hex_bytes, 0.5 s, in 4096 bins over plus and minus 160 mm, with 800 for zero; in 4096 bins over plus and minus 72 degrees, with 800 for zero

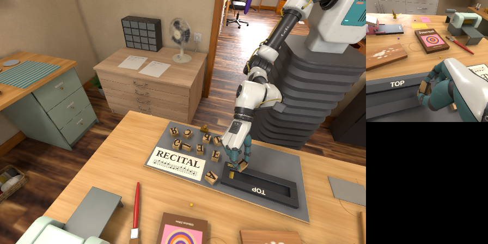R 202 478 301, 30 89 -35, -78 2 -62, 17, tips 15 24 124, 15 68 125, 6 45 63, -10 43 56, -22 42 51. Base. Camera 559, 2 70 71, 100 -2 0

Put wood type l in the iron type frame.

C1A634A338F58115E6FB5800800800800800800800800800800800800800800800800800800
